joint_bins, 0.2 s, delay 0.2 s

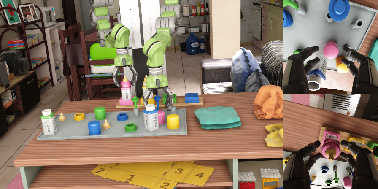R joints -21 -46 85 68 128 137 49, 377 -86 119, 0 0 -100, -18 98 0, 53, tips 19 -34 147, 18 34 147, -18 34 147, -18 -34 147. L joints -12 47 16 24 33 -106 -36, 661 74 79, 0 0 -100, -14 99 0, 63, tips 18 40 146, 18 -39 146, -18 -39 146, -18 39 146. Torso joints 734. Base. Camera 2099 88 594, -95 -5 -30, -3 100 -8

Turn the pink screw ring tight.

127 130 123 131 126 129 46 107 128 128 128 128 128 128 128 128 128 128 128 128 128 128 129 124 127 131 127 128 128 128 128 128 128 128 128 128 128 128 128 128 129 128 128 128
